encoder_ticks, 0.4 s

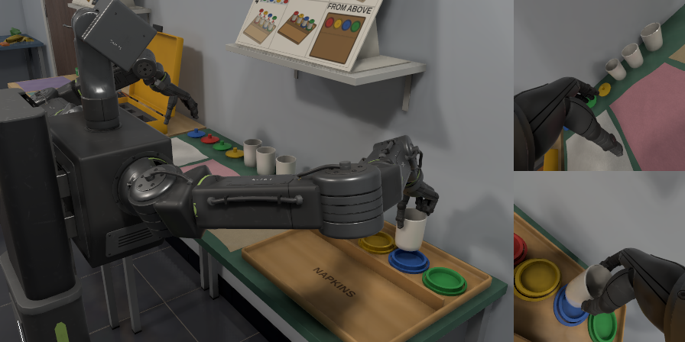R joints 115 61 -119 97 77 -51 42, 591 -322 110, 0 0 -100, 100 0 0, 58, tips 13 7 105, 19 81 107, 5 74 105, -9 36 47, -18 35 42. L joints 134 98 -111 124 81 -79 27, 415 404 182, 0 0 -100, -100 0 0, 81, tips 13 10 103, 18 -89 104, 3 -90 105, -11 -90 102, -24 -88 86. Torso joints 607. Base. Camera -224 -891 645, 53 74 -41, 81 -58 0
3353,2738,690,3149,2921,1463,2530,58,13,7,105,19,81,107,5,74,105,-9,36,47,-18,35,42,3574,3165,779,3455,2970,1154,2350,81,13,10,103,18,-89,104,3,-90,105,-11,-90,102,-24,-88,86,607,0,0,2048

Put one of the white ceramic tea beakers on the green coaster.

3345,2818,705,3059,3008,1478,2326,43,12,21,104,20,80,107,5,66,104,-9,35,47,-18,35,42,3575,3164,780,3454,2971,1152,2350,81,13,10,103,18,-89,104,3,-90,105,-11,-90,102,-24,-88,86,607,0,0,2048
